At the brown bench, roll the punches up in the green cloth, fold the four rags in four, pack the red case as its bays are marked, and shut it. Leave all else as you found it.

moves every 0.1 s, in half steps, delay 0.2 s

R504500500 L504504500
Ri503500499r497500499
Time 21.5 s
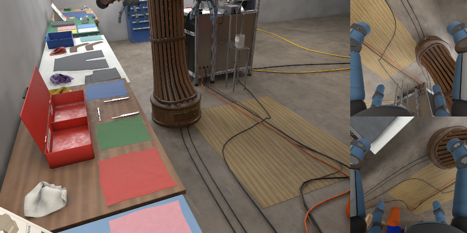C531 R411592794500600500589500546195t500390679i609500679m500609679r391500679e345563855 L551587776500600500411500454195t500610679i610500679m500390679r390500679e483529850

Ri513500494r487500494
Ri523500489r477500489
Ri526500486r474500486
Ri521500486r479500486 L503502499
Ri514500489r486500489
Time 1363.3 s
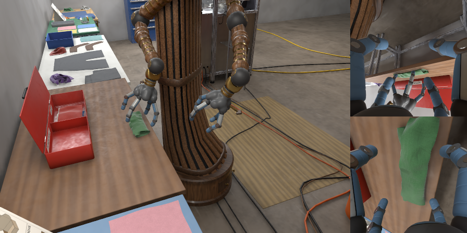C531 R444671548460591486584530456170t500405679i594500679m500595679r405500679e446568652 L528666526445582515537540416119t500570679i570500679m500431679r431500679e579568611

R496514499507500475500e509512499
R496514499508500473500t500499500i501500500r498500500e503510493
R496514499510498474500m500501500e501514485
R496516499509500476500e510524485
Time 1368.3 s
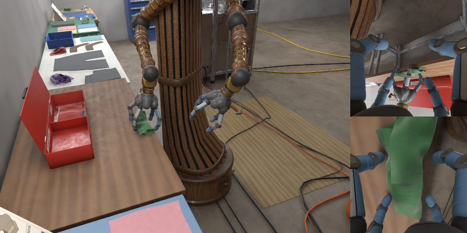C531 R450684550479597492589516457136t500422679i578500679m500577679r422500679e447572649 L528666526445582515537540416119t500570679i570500679m500431679r431500679e579568611

R499502502499500504500t500505500i494500500m500494500r506500500
R501500503499500504500t500503500i498500500m500498500r502500500
R503500503499500504500t500502500i496500500m500496500r504500500
R505498504499500504500t500508500i488500500m500488500r512500500
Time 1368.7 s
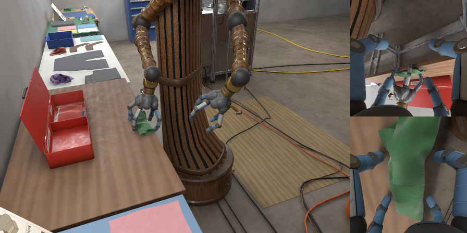C531 R449685550475596491588519457137t500421679i578500679m500578679r422500679e448573649 L528666526445582515537540416119t500570679i570500679m500431679r431500679e579569611

R505498504t500503500i496500500m500497500r503500500e495500496
R505500504499500502500t500504500i497500500m500498500r503500500e488494491
R505500504499500504500m500501500e492496493
R503500503499500504500t500502500i498500500m500497500r503500500
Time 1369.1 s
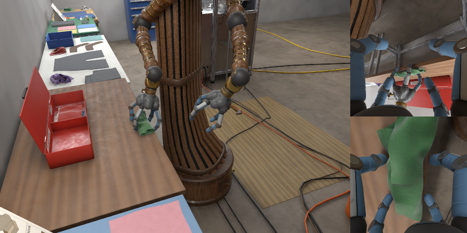C531 R450685550472596490588521457122t500428679i570500679m500570679r430500679e448573649 L528666526445582515537540416119t500570679i570500679m500431679r431500679e580569611

R503500503499500504500t500503500i494500500m500494500r505500500
R505498504499500504500t500512499i482500498m500483498r517500498
R505498504499500504500t500520496i471500494m500472494r528500494
R505500504499500504500t500524495i469500492m500469492r532500492
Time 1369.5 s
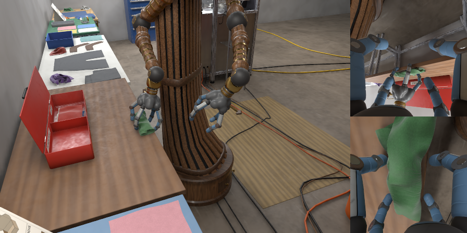C531 R451685550470595489587523457119t500430679i569500679m500569679r431500679e448573649 L528666526445582515537540416119t500570679i570500679m500431679r431500679e579568611

R503500503499500504500t500517497i478499495m499478495r521501495e496500494
R497500501498500506500t500508500i487498498m498487498r508501500e489496489
R496500500498500506500t500498501i497497500m497497500r496501502e492498493
R495500502498500506500t500494502i504497502m497504502r490501504e501504498
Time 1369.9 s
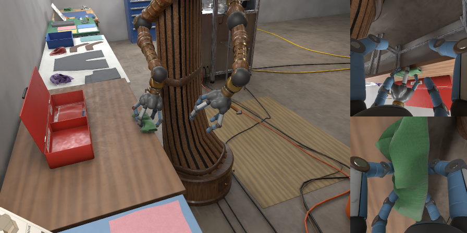C531 R453685551468594488587524457073t500453675i546503675m503546675r461499673e448573649 L529666526445582515537540416119t500570679i570500679m500431679r431500679e579568611

R497500503497500507500t500488503i513497504m497513504r482501505e506506500
R499500502497500507500t500490502i515497503m497514503r484500503
Rt500493501i513498502m498513502r490500502
Ri505499500m499505500
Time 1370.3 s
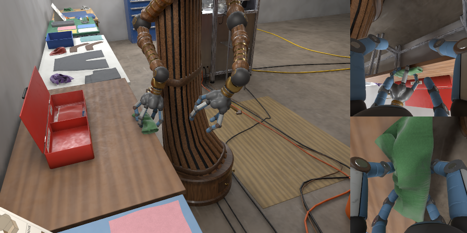C531 R453685551464592487586527456082t500448678i549502677m502550677r452500677e448573649 L528666526445582515537540416119t500570679i570500679m500431679r431500679e579568611

Ri501500500
Ri498500500r499500500
hold
hold
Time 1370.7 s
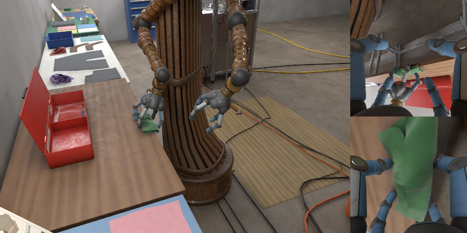C531 R453685551463592486585528456100t500441678i560500679m500561679r442500679e449574649 L528666526445582515537540416119t500570679i570500679m500431679r431500679e579568611

Ri498500500m500499500r502500500
R501498503497500501500t500504500i493500499m500493499r508500499
R503498503t500501500i497500500m500498500r502500500
R503498503499500502500t500504500i496500500m500495500r503500500
R503498503i495500499m500495499r505500499e492500493
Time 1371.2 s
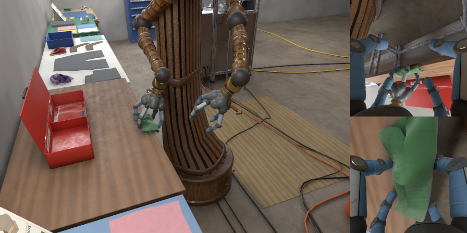C531 R453685551462592486585528456098t500442678i557500679m500559679r444500679e449574649 L528666526445582515537540416119t500570679i570500679m500431679r431500679e579568611

R503498503499500502500t500511497i483500495m500483496r517500495e485496488
Rt500519495i472500491m500472492r528500491e488496491
R503498503499500502500t500520494i472500490m500472491r527500490
Rt500512497i481498494m499482494r516500495
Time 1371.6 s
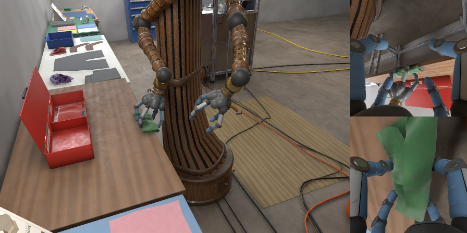C531 R454685551461591485585529456085t500448678i549500677m500552678r452500677e448573648 L528666526445582515537540416119t500570679i570500679m500431679r431500679e579569611

R497498501499500504500t500504500i490497498m497492498r505501500
R496498500t500498503i498497502m497500502r496501505
R497498501497500503500t500496503i501497502m497503503r494501505
R497498501497500503500t500495503i503497503m497504503r493501504
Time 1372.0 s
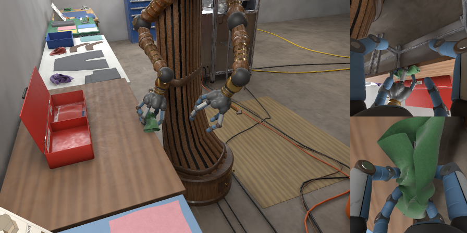C531 R455685552460590485584530456051t500465674i534503674m503535673r472499671e448574648 L529666526445582515537540416119t500570679i570500679m500431679r431500679e580569611

R497500501499500504500t500495502i507497503m498506503r491501503
R499500502499500504500t500495502i508497503m498506503r490500503
R501498503498500506500t500498501i505497502m498503502r493500502
R502498505498500506500i503498501r497500501
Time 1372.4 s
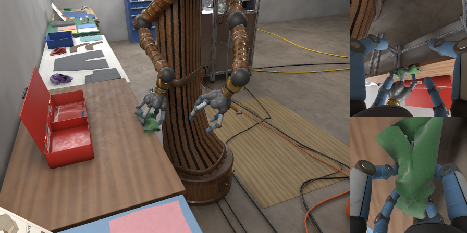C531 R455685552458589484584532455061t500459678i538503677m502540677r464500677e449574648 L528666526445582515537540416119t500570679i570500679m500431679r431500679e579569611

R505498504499500504500m499500500
hold
Rm499499499
R499498502i499499500
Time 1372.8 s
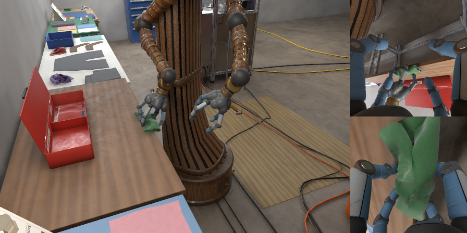C531 R455685552455588483583534455068t500457679i544500679m500544679r457500679e450575649 L528666526445582515537540416119t500570679i570500679m500431679r431500679e579569611

Rm499498499
Rt500502500i497500500m499497500r501500500
R501498503497500501500t500504499i493500498m500493498r506500498e492498493
R503498503497500503500t500509497i485500494m500486495r514500495e486496486
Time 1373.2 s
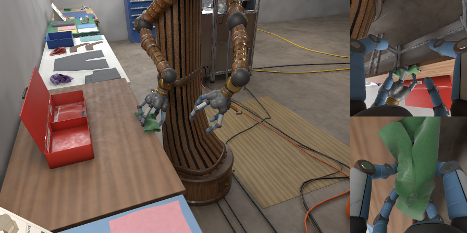C531 R455685552455588483583534455067t500457679i544500679m500544679r457500679e450575649 L528666526445582515537540416119t500570679i570500679m500431679r431500679e579569611

R503498503499500504500t500515494i477500490m500478491r522500491e492498488
R503498503499500504500t500516494i477500490m500478491r521500491
R501498503498500506500t500508498i487499496m499488496r510501497
R499498504498500506500t500500501i497498500m498497500r500501501
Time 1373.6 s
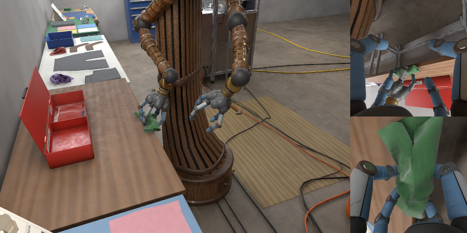C531 R456685552453586482582535455050t500464676i533501675m501534676r469499675e449575647 L528666526445582515537540416119t500570679i570500679m500431679r431500679e579569611

R497498503498500506500t500495503i503497503m497504503r493501505
R499500502499500504500m497503503r495501504
R499500502498500506500
R501498503498500506500t500500501i499498501m498498500
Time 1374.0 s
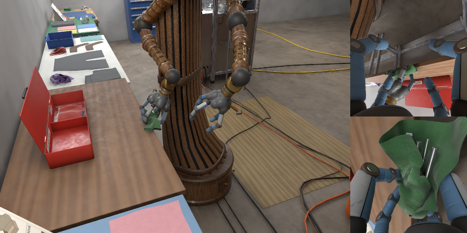C531 R457685553450584481581538454039t500470675i527503674m503528675r474499674e450576647 L528666526445582515537540416119t500570679i570500679m500431679r431500679e579568611

R501498503498500506500i498498500r501501500
R500498504498500506500t500502500r502501499
R500498504498500506500i497498499m499496499
R503500503498500506500r503501499
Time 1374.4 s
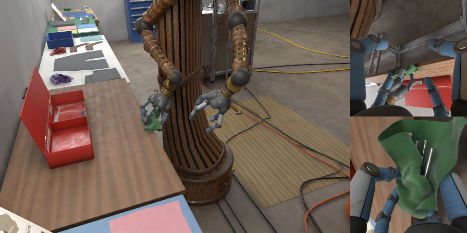C531 R457685552447582480579540454044t500468677i530502677m502532677r471499677e451577647 L528666526445582515537540416119t500570679i570500679m500431679r431500679e579568611

R503498503498500506500t500501500
R503498503498500506500
R503498503498500506500t500502500m499496499e497504490
R503498503496500505500i497499499e489502485
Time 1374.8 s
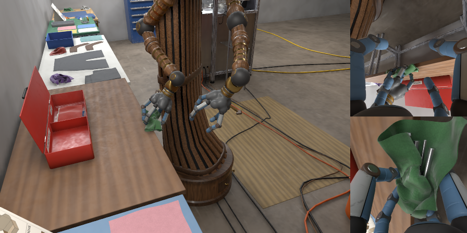C531 R457685553443579479577543453042t500469677i529502677m501531677r471499676e453579647 L528666526445582515537540416119t500570679i570500679m500431679r431500679e579568611

R503498503t500503499i496499499m499496498r503501499e492500488
hold
hold
hold
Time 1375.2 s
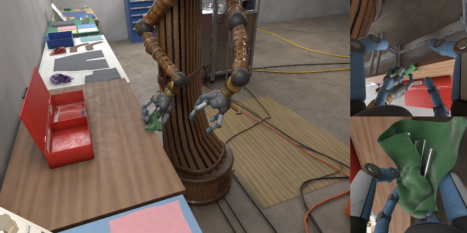C531 R458684553440576477575545452041t500469678i528501676m501529677r472500676e452579645 L528666526445582515537540416119t500570679i570500679m500431679r431500679e580569611

hold
Rm499497499
R501498503500500500500
R501498503499500502500
R503498503i497499499m499496499r503500499
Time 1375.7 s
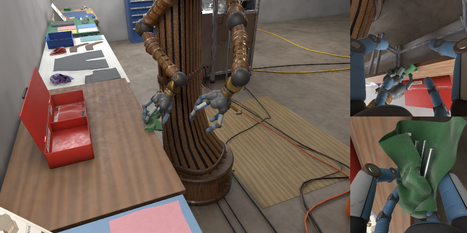C531 R458684553440576477575545452039t500470677i527501676m501529677r472500676e452579645 L528666526445582515537540416119t500570679i570500679m500431679r431500679e579569611

R503498503499500504500i498499499m499497499
R503498503499500504500i497499499m499496499r504501499
R503498503499500504500t500503499i496499499m499495498r505501499
R503496503499500504500t500504499i494499498m499494498r506501498
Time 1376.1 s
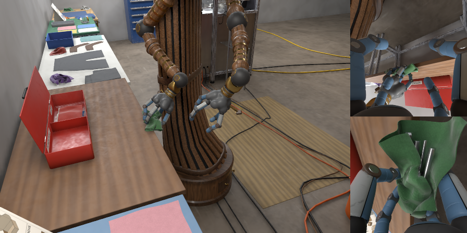C531 R458685553438575477574547452039t500470677i527501676m501528677r473499676e452580645 L528666526445582515537540416119t500570679i570500679m500431679r431500679e579569611

R503496503499500504500t500505498i493499497m499493497r507501497
Rt500506498i492499497m498492497r508501497
R503496503t500506498i492499497m498491497r508501497
Rt500506497i491499496m498491496r508501496
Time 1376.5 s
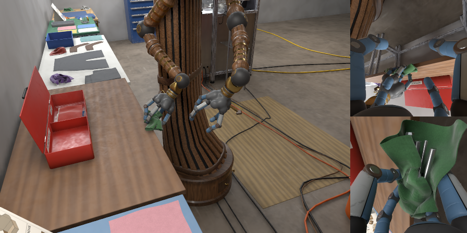C531 R459684553435573476573549452033t500473676i525501676m502525676r476499675e453581645 L528666526445582515537540416119t500570679i570500679m500431679r431500679e579569611

Rt500506498i490499496m498491496r509501496
R501496503t500506498i489498495m498490496r509502496
R501494503t500506498i489497495m498490496r509502496
R500494504t500507497i488497494m499490495r510502495
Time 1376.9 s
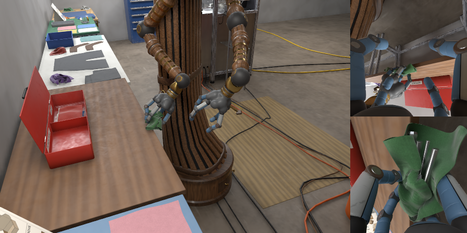C531 R459684553435572476573549451023t500477675i521503675m502520674r481498674e453581645 L528666526445582515537540416119t500570679i570500679m500431679r431500679e579569611

R500494504t500508496i487496493m499490495r511502495
Rt500508496i486496493m498490495r511502495
R503494503501500498500t500508496i485495492m498489494r512502494
Rt500509496i484495492m498488494r512503493
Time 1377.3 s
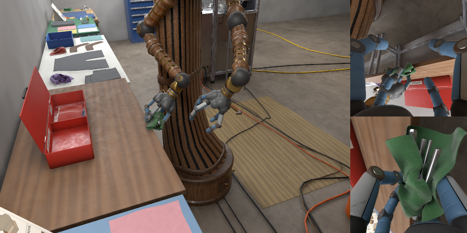C531 R459684553435573476573549451016t500480675i519505674m502516673r484497673e453581645 L528666526445582515537540416119t500570679i570500679m500431679r431500679e579569611

Ri483495491m498487493r513503493
Rt500509495i483495490m498487492r514503492
Rt500511494i481496489m498486492r515503491
R501496503m498485491r516503490
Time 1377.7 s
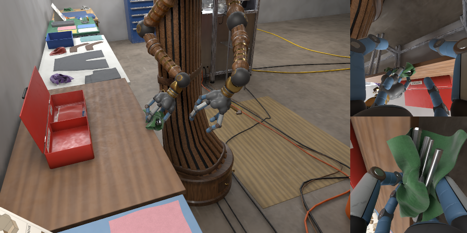C531 R460683554436573476573548452012t500482675i517504674m502514672r486497673e453581645 L528666526445582515537540416119t500570679i570500679m500431679r431500679e579569611

Ri481496489
hold
Rt500511494
Rt500509495i485497491m500488493r514503492
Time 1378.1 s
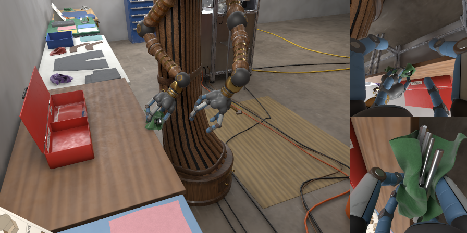C531 R460683554436573476573548451010t500483674i515503674m500513672r486497673e453581645 L528666526445582515537540416119t500570679i570500679m500431679r431500679e579569611

Rt500511494i482497489m500485491r517503490
hold
hold
hold
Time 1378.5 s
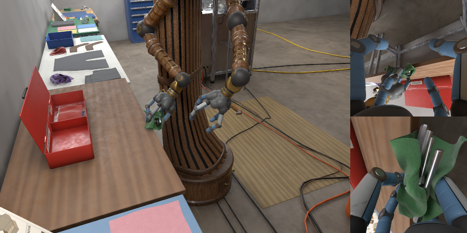C531 R460683554436573476573548451010t500483674i515503674m500513672r486497673e453581645 L528666526445582515537540416119t500570679i570500679m500431679r431500679e579569611

hold
hold
hold
hold
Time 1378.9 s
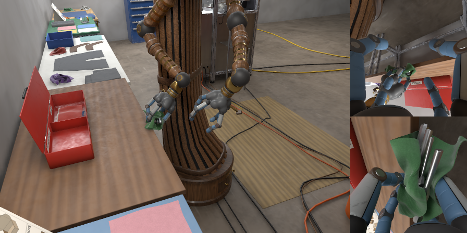C531 R460683554436573476573548451010t500483675i514503674m500513672r486497673e453581645 L528666526445582515537540416119t500570679i570500679m500431679r431500679e579569611

Rm500484491
hold
hold
Rr518503489
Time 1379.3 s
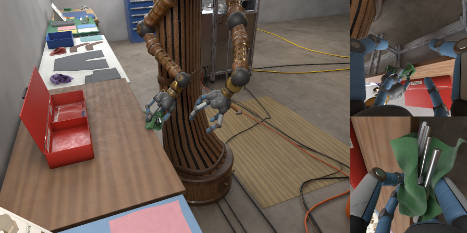C531 R460683554436573476573548451010t500483675i513503673m500513672r486497673e453581645 L528666526445582515537540416119t500570679i570500679m500431679r431500679e579569611

hold
hold
Rt500512493
hold
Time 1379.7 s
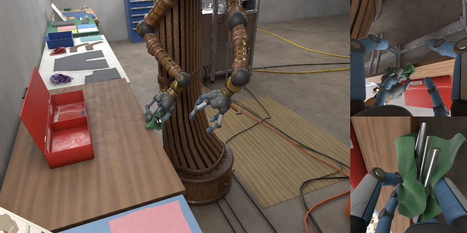C531 R460683554436573476573548451010t500483675i513502673m500513673r486497673e453581645 L528666526445582515537540416119t500570679i570500679m500431679r431500679e579569611

hold
R499494502
R499492502
R499490502
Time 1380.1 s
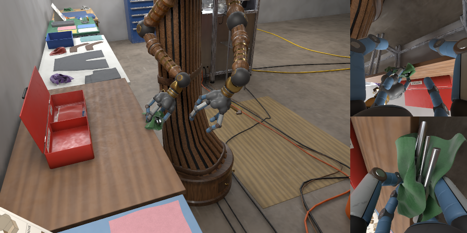C531 R460683554436573476573548451010t500483675i513502673m500513673r486497674e453581645 L528666526445582515537540416119t500570679i570500679m500431679r431500679e579569611

R501488503
R499486502501500498500
R499486502i485498491m499485491
R499486504
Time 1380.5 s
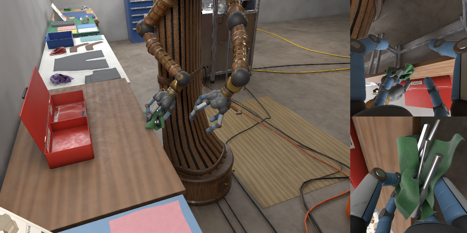C531 R460682553436573476573548451008t500484675i511502672m501512672r487498674e453580645 L528666526445582515537540416119t500570679i570500679m500431679r431500679e579569611

R499484502501500498500r518502489
R499482502
R499484502501500498500
R497486503m499484490
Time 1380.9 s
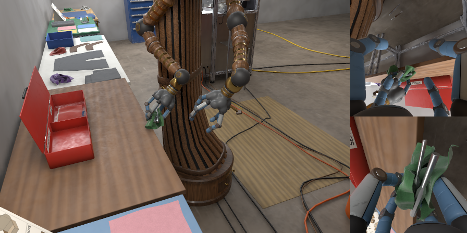C531 R459679553437574476573548452008t500484674i510501672m501512672r487498674e452579646 L528666526445582515537540416119t500570679i570500679m500431679r431500679e579569611

R496484500
R492486499499500497500
R490490498
R488492498501500498500
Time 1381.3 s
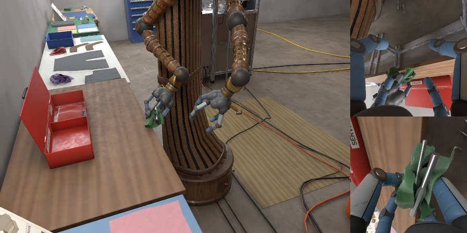C531 R459676553437574477574547452008t500484674i510501672m501512673r487498674e451577647 L528666526445582515537540416119t500570679i570500679m500431679r431500679e579569611

R488492498
R486492497501500498500
R486492497
R484494496
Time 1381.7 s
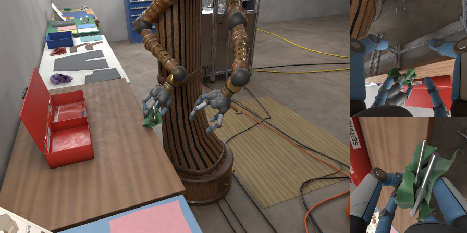C531 R456675552438575477574547452008t500484674i510501672m501512673r487498674e450576647 L528666526445582515537540416119t500570679i570500679m500431679r431500679e579569611

R479496494499500497500
R475496493
R474496495501500498500
R477496493
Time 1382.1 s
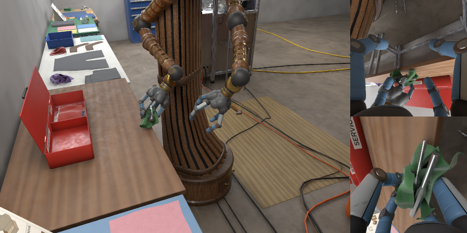C531 R452674551439576477575546452008t500484674i510501672m501512673r487498674e448574647 L528666526445582515537540416119t500570679i570500679m500431679r431500679e579569611

R477498493
R477498493
R475496493
R477496493
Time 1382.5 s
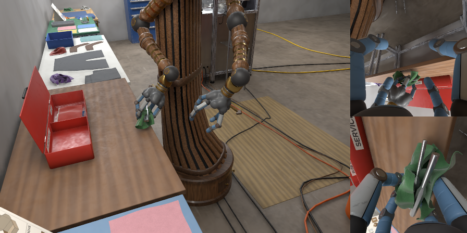C531 R447674549439576477575546452008t500484674i510501672m501512673r487498674e446573647 L528666526445582515537540416119t500570679i570500679m500431679r431500679e579569611

R477498493501500498500
R475496493e498498499
R474496495e508502507
R476498495e511506511
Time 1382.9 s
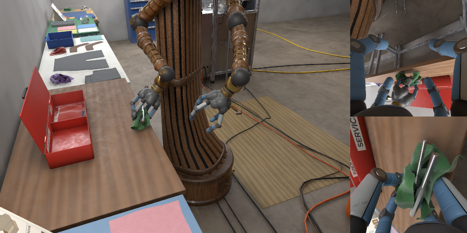C531 R441674547439576478575546452008t500484674i510501672m501512673r487498674e445572646 L528666526445582515537540416119t500570679i570500679m500431679r431500679e579569611

R479498494e512508509
R482496496e507504505
R486498497
R490500498e506504502
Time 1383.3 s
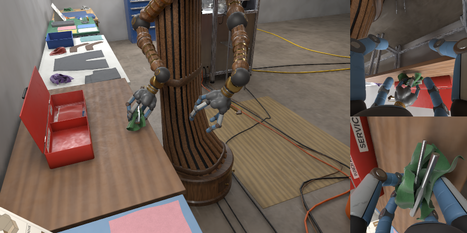C531 R436674545439576478575546452008t500484674i510501672m501512673r487498674e447573648 L528666526445582515537540416119t500570679i570500679m500431679r431500679e580569612

R492500499e512510507
R492498499e509506504
R490498498e501502498
hold
